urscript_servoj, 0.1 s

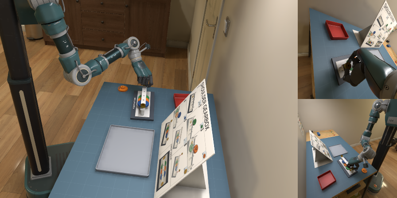R joints 14 8 -27 94 -25 -103 86, 497 -150 60, 0 0 -100, 39 -92 0, 8, tips 15 31 106, 18 63 108, 7 45 63, -10 43 55, -22 42 51. Torso joints 826. Base. Camera 85 -1275 801, 30 77 -57, 94 -32 7
servoj([0.2424, 0.1346, -0.4666, 1.6463, -0.4321, -1.8029, 1.4974])
rq_move(233)
set_thumb([0.015, 0.031, 0.106])
set_index([0.018, 0.063, 0.108])
set_middle([0.007, 0.045, 0.063])
set_ring([-0.010, 0.043, 0.055])
set_little([-0.022, 0.042, 0.051])
set_torso([0.826])
set_base([0.000, 0.000, 0.0000])

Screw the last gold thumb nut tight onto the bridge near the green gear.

servoj([0.2430, 0.1332, -0.4659, 1.6449, -0.4338, -1.8051, 1.5005])
rq_move(229)
set_thumb([0.015, 0.029, 0.106])
set_index([0.018, 0.064, 0.108])
set_middle([0.007, 0.045, 0.062])
set_ring([-0.010, 0.043, 0.056])
set_little([-0.021, 0.042, 0.051])
set_base([0.000, 0.000, -0.0001])
